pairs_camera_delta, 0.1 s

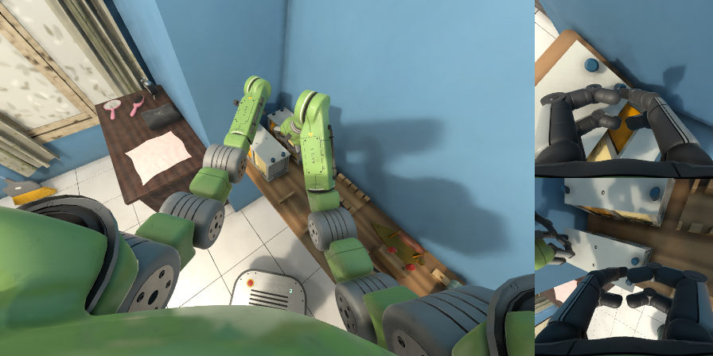R 75 -144 695, -15 12 98, 71 70 3, 0, tips 0 0 147, 18 11 108, -18 11 108, -18 -11 108. L -70 -282 865, -15 9 99, 24 -96 12, 0, tips 1 -1 147, 18 -11 108, -18 -11 108, -18 11 108. Base. Camera 1550, 0 -55 -83

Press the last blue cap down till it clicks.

R: position x=+0 y=-1 z=+3 rotation rx=-0.2 ry=+0.0 rz=+0.0 index index_x=+0 index_y=+0 index_z=+0 middle middle_x=+0 middle_y=+0 middle_z=+0 ring ring_x=+0 ring_y=+0 ring_z=+0 | L: position x=-2 y=+10 z=+11 rotation rx=-1.5 ry=+0.1 rz=+0.1 thumb thumb_x=-1 thumb_y=+0 thumb_z=+0 index index_x=+0 index_y=+0 index_z=+0 middle middle_x=+0 middle_y=+0 middle_z=+0 ring ring_x=+0 ring_y=+0 ring_z=+1 | base forward=+0 left=+0 turn_left=+0.0
